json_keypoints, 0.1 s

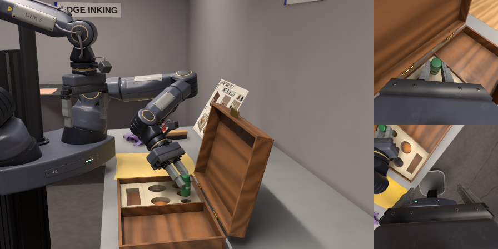R 364 -100 1130, 0 0 -100, 0 -100 0, 110. L 553 90 934, 74 -4 -67, -5 -100 0, 26. Base. Camera 1170 -789 1366, -55 80 -24, 82 57 1
{"right": {"points": [363.8, -100.0, 1250.4, 363.5, -35.0, 1130.4, 363.5, -165.0, 1130.5]}, "left": {"points": [464.3, 94.4, 1014.4, 551.8, 66.4, 933.7, 554.3, 112.7, 933.7]}, "base": [0.0, 0.0, 0.000]}

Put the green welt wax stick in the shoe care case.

{"right": {"points": [363.6, -99.9, 1250.5, 363.5, -34.9, 1130.4, 363.5, -164.9, 1130.5]}, "left": {"points": [462.8, 95.0, 1008.2, 551.3, 80.2, 927.9, 552.3, 100.2, 927.9]}}
